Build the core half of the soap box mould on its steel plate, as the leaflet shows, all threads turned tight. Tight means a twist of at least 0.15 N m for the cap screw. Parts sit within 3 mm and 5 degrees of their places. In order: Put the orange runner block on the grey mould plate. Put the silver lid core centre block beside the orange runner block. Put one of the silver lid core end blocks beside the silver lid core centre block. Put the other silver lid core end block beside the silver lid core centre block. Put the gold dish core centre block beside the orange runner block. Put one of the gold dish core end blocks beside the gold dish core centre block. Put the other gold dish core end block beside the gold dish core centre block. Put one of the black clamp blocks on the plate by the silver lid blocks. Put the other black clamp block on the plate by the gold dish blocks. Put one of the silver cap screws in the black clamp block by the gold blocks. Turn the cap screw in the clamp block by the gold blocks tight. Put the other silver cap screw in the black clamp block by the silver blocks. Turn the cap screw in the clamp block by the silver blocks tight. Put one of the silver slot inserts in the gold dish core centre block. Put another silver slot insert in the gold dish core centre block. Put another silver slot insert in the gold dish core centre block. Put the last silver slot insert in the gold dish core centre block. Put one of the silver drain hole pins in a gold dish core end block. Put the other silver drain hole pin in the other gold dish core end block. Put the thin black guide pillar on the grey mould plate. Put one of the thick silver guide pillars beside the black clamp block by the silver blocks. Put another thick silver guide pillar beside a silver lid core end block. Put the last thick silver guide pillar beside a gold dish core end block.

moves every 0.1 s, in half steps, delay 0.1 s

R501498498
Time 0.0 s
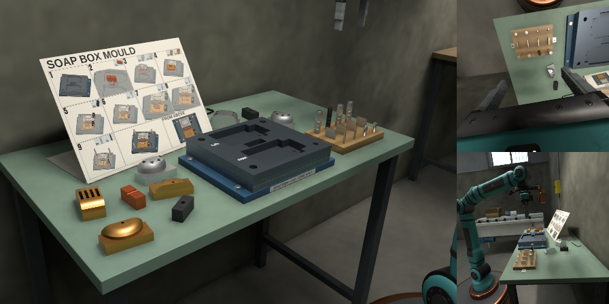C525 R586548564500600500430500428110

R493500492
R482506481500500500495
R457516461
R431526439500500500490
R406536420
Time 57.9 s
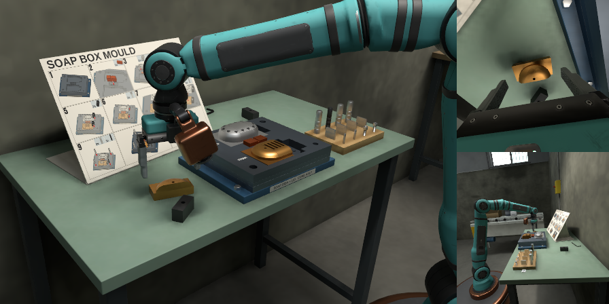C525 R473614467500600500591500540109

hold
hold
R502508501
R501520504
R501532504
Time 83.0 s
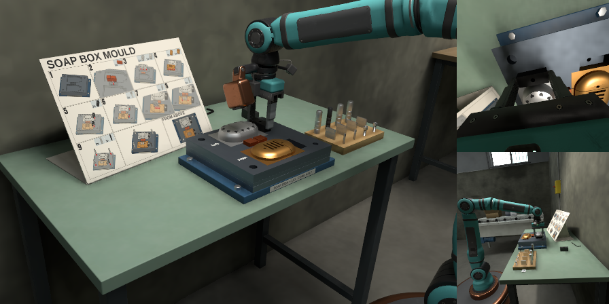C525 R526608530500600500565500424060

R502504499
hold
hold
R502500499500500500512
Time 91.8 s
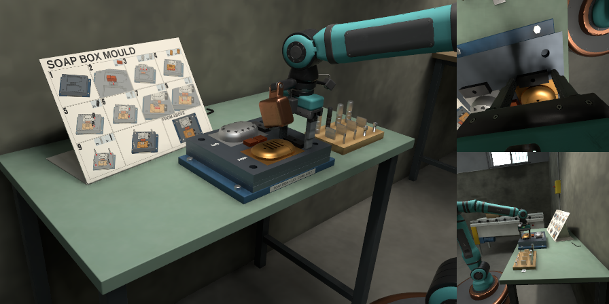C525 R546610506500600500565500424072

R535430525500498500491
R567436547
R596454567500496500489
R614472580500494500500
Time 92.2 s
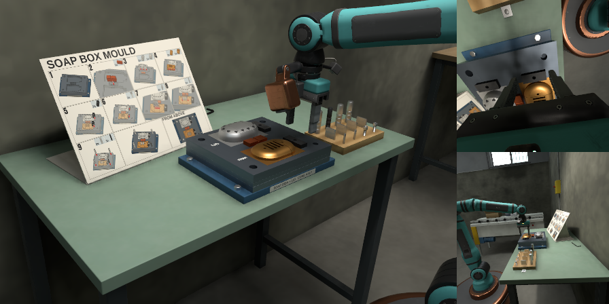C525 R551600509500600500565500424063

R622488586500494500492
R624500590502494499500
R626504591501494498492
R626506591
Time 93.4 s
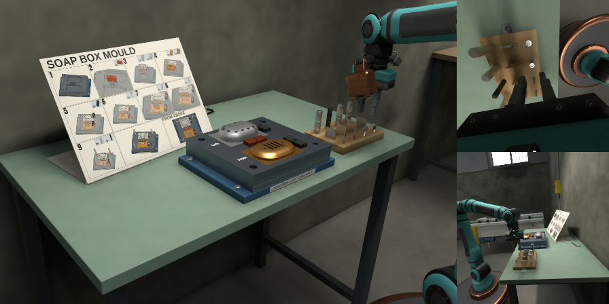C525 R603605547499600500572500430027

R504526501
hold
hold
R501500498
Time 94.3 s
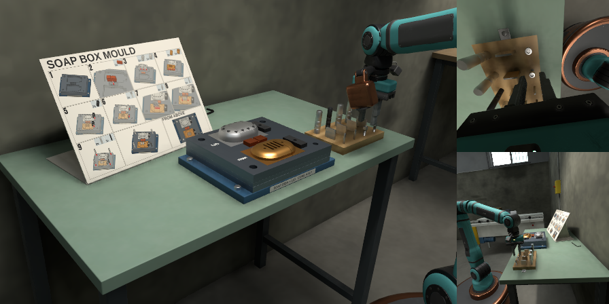C525 R604612549500600500572500430027

R500526500
hold
R502506499500500500473
hold
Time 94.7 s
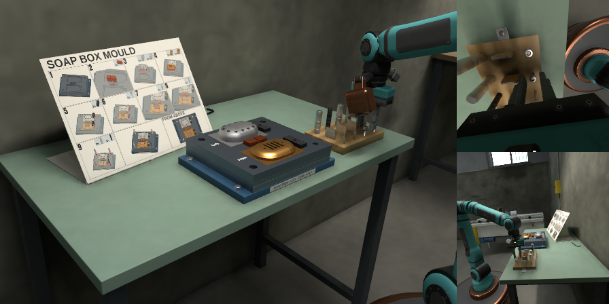C525 R604616549500600500572500430027

hold
hold
R499496498
R499484498
R499466496
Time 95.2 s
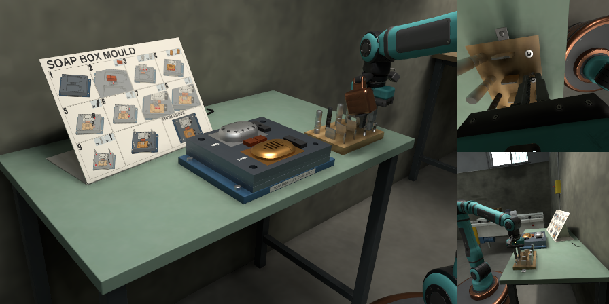C525 R604616549500600500572500430012

R496440493500496500500
R485418486500488500500
R461408468500470500500
R432408448500450500500
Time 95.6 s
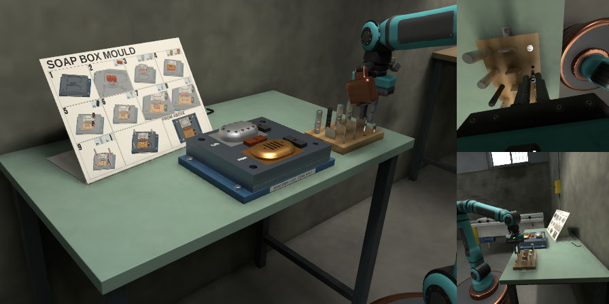C525 R603607548500600500574500433012

R404422425500430500500
R385440412500416500500
R376454404501410502500
R372462403499406502500
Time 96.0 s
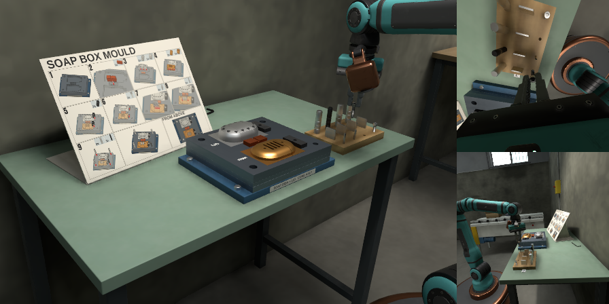C525 R587594536501600501594499466012

R371466401499406502500
R371468401498406501500
R376472404498408501500
R382478408498412501500
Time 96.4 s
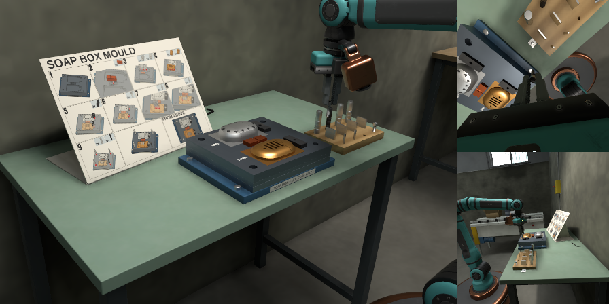C525 R566589521501600501598499519012

R394496420499422502500
R411516433499436502500
R437538452499456502500
R463552469500472500500
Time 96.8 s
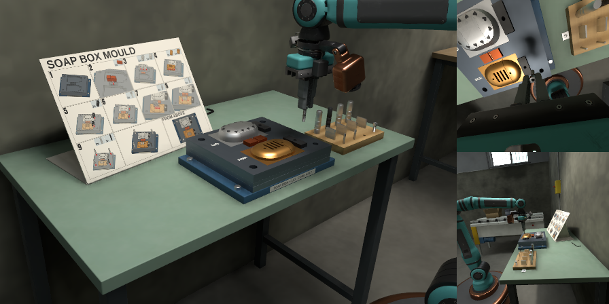C525 R549589508500600500582500558012

R483548484500486500500
R496538493
R499520498
hold
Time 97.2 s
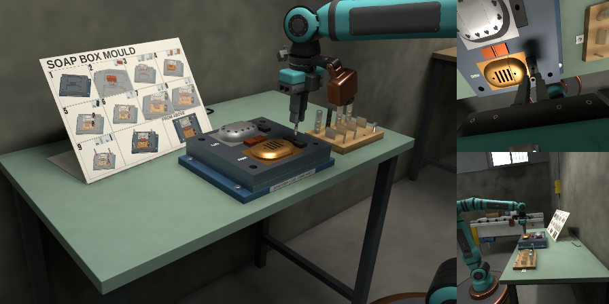C525 R546596505500600500576500565012

hold
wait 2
R502502499
R502504499
R502508499
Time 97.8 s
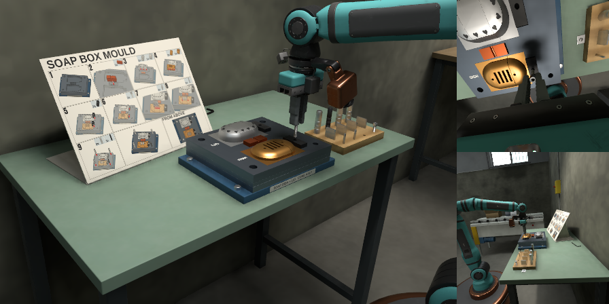C525 R546597505500600500576500565012

R502512499
R501518498
R501526498
R501532498
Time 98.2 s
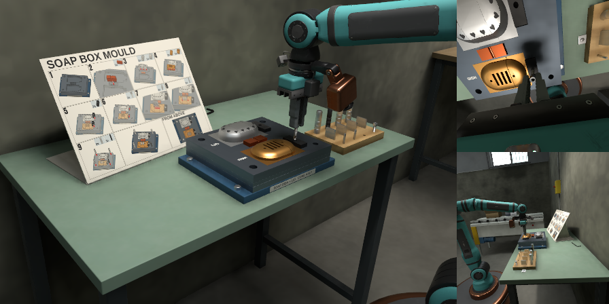C525 R546599506500600500576500565012

R502536499
R502532499
R502524499500508500500
R502514499500546500500
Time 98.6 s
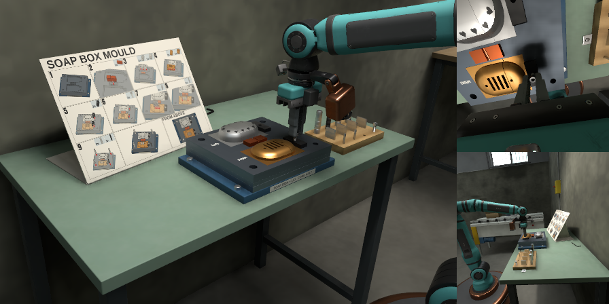C525 R546605505500600500576500565012

R499506498501590502500
R499502498501624502500
R499502498501640502500
R499502498499646502500
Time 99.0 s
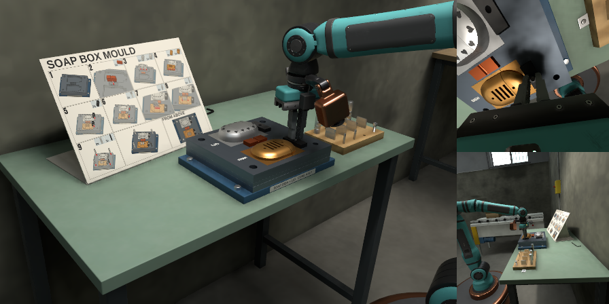C525 R546607506500600501595500531012

R499502498499646502500
R499502498499646502500
R499502498501646502500
R499502498501648502500
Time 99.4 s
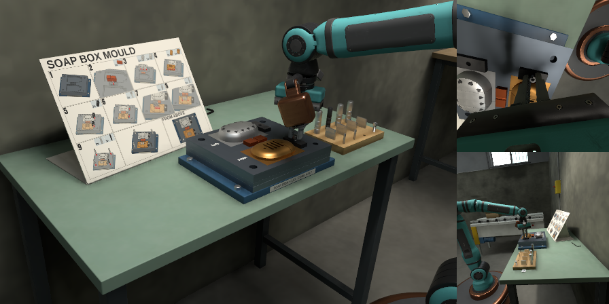C525 R546607506501600500587500451012

R499502498501648502500
R499502498501646502500
R499502498501646502500
R499502498501646502500
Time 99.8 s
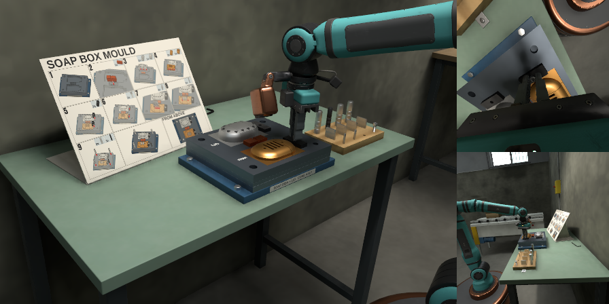C525 R546607505501600500522500403012

R500502500501648502500
R500502500501648502500
R500502500502646501500
R500502500502646499500
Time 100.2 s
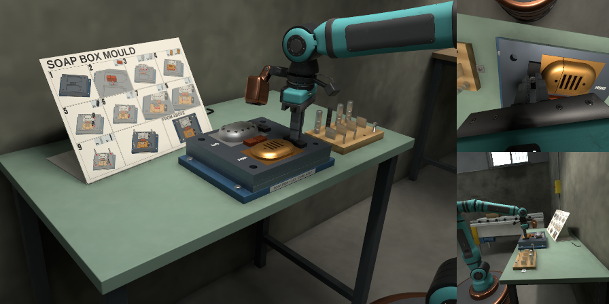C525 R546607505500600499443499418012

R500502500500646500500
R500502500500648500500
R500502500500648500500
R500502500502646499500
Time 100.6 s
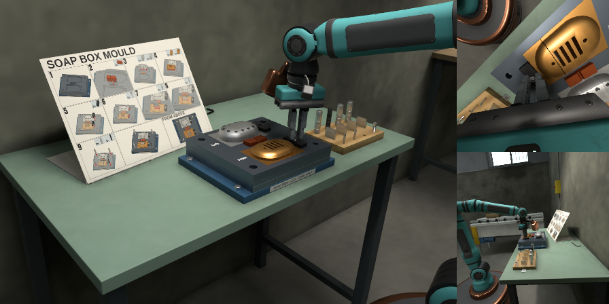C525 R546607505500600499401500487012

R500502500500646500500
R500502500500646500500
R500502500500646500500
R500502500500646500500
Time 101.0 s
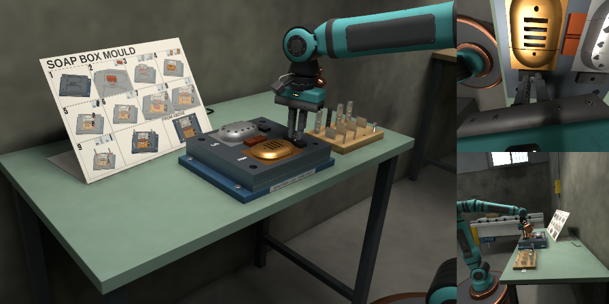C525 R546607505500600500423500564012

R500502500500648500500
R500500500500648500500
R500500500500640500500
R500500500500600500500
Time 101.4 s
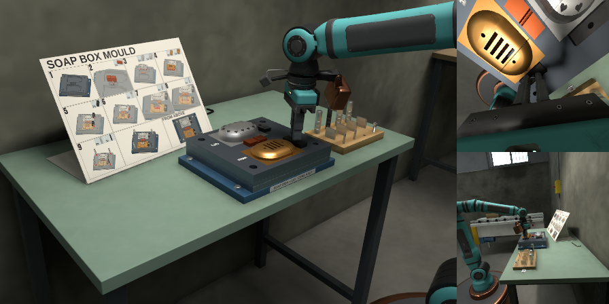C525 R546607505500600500496500600012

R500500500500556500500
hold
hold
hold
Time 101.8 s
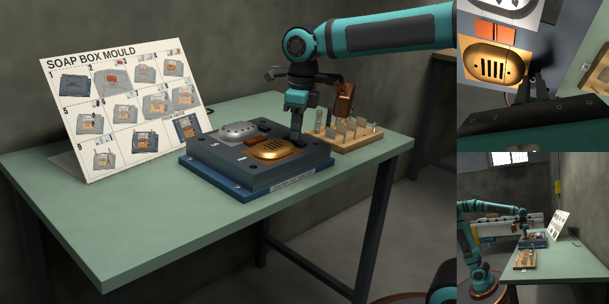C525 R546607505500600500539500592012

hold
R500500500501500502510
R500500500501500502505
hold
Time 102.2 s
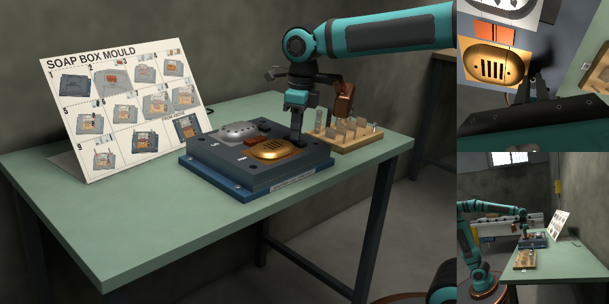C525 R546607506500600500540500592022

hold
R501498498500474500500
R501498498500430500500
R501498498500390500500
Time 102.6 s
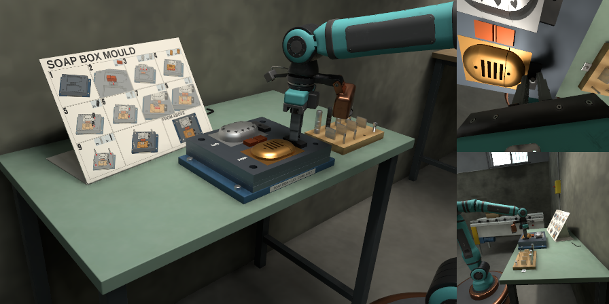C525 R546607506500600500537500593017

R502498499500366500500
R502498499502356499500
R502498499502354499500
R501498498502354499500
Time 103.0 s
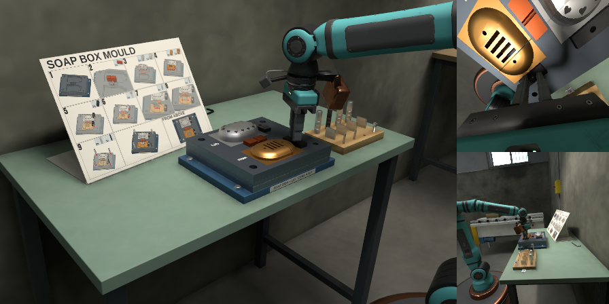C525 R546607506500600500471500596017

R501498498500354500500
R502498499500354500500
R502498499500354500500
R502498499501354502500
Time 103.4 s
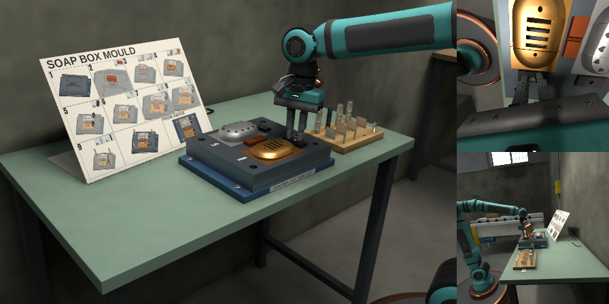C525 R546607505500600500409500542017

R501498498501354502500
R502498499501354502500
R502498499502354499500
R502498499502354499500
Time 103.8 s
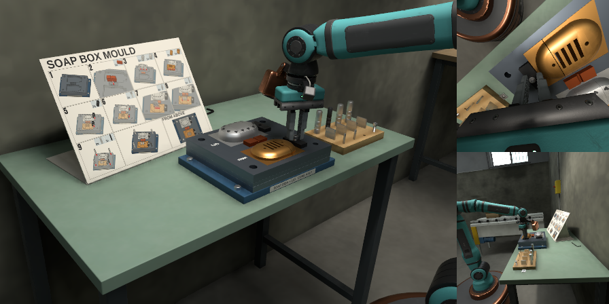C525 R546607505500600500408500461017

R502498499500354500500
R502496499500354500500
R502498499500354500500
R501498498500354500500
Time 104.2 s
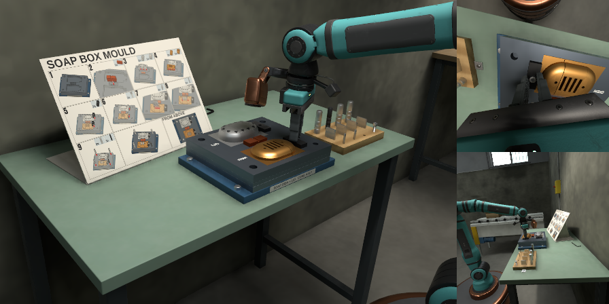C525 R546607506500600500467500406017

R501498498500354500500
R502498499500354500500
R500498500500354500500
R500498500500354500500
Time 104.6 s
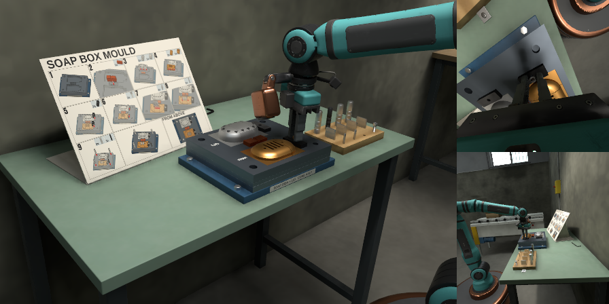C525 R546607505500600500548501412017

R500498500499354498500
R502498499499354498500
R502498499500354500500
R501498498500354500500
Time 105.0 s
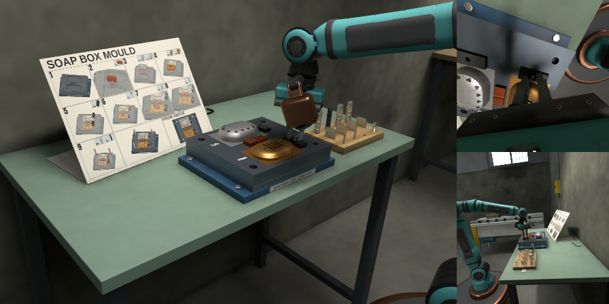C525 R546607506500600500597500476017

R501498498502354499500
R502498499502378499500
R502498499502422499500
hold
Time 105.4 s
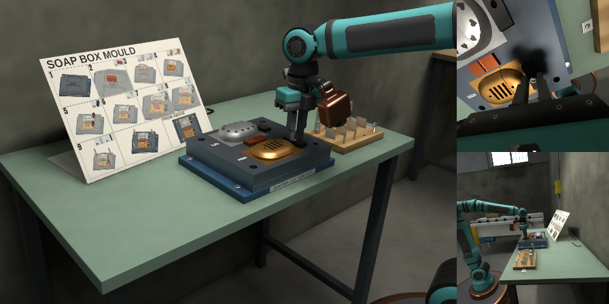C525 R546607505499600500584500554017

hold
R501498498500498500483
hold
hold
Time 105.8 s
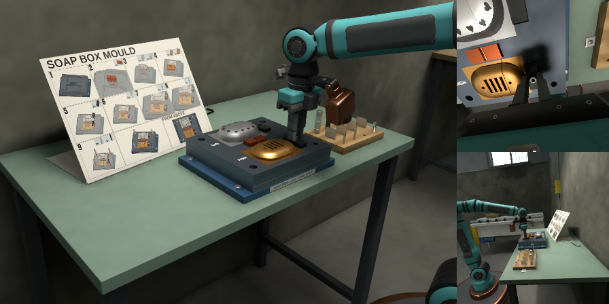C525 R546607506500600500574500567013

hold
R501498498500526500500
R501498498500570500500
R501498498498612501500
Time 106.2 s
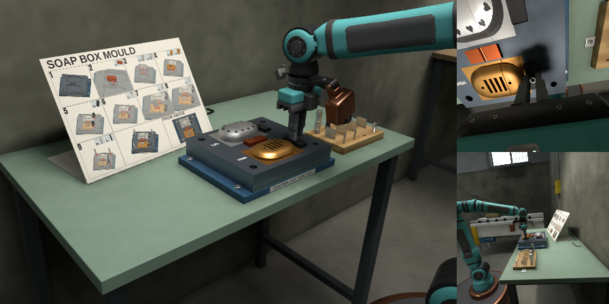C525 R546607506500600500576500565012

R499498498498636501500
R499498498498644501500
R499498498498646501500
R499498498501646502500
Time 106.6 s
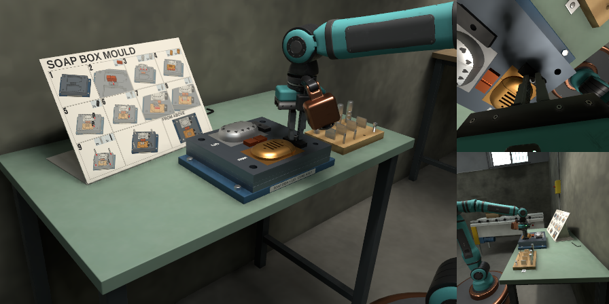C525 R546607506500600500600500503012

R499498498501648502500
R499498498501648502500
R499498498501648502500
R499498498501646502500
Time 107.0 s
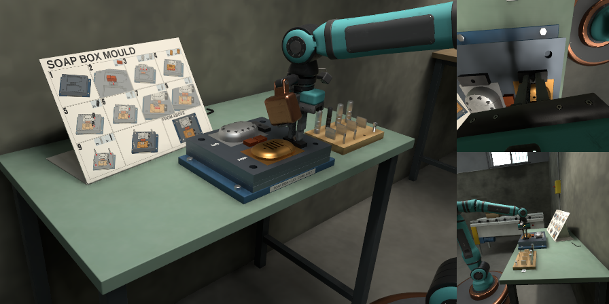C525 R546607506501600500569500428012

R499496498501646502500
R499496498501646502500
R499496498501648502500
R498496499501648502500
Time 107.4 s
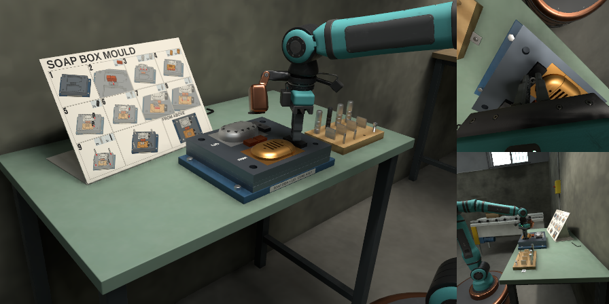C525 R546607505501600500493500400012

R498496501501648502500
R498496501502646501500
R498496501502646501500
R500496500502648501500
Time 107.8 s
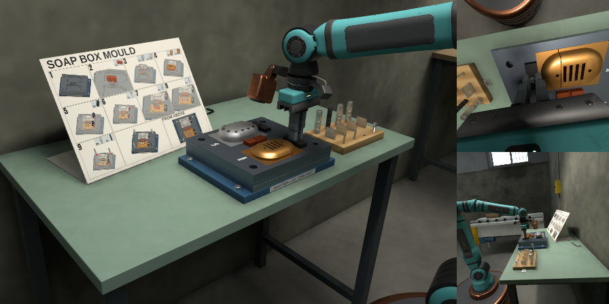C525 R546607505500600499421500438012

R500496500501648502500
R500496500500648500500
R500496500500646500500
R500496500500646500500
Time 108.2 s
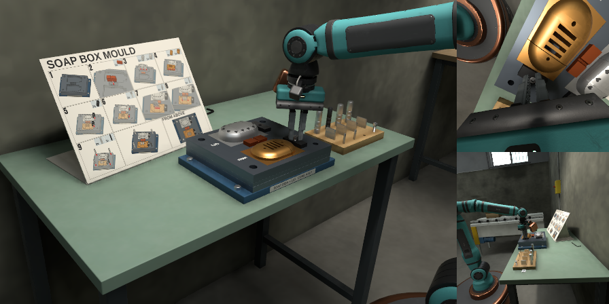C525 R546607505500600500401500517012

R500496500500648500500
R500496500500648500500
R500496500500648500500
R500496500500646500500
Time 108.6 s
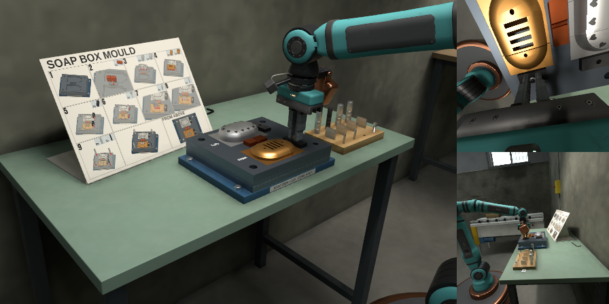C525 R546607505500600500447500585012

R500496500500646500500
R500496500500622500500
R500496500500578500500
hold
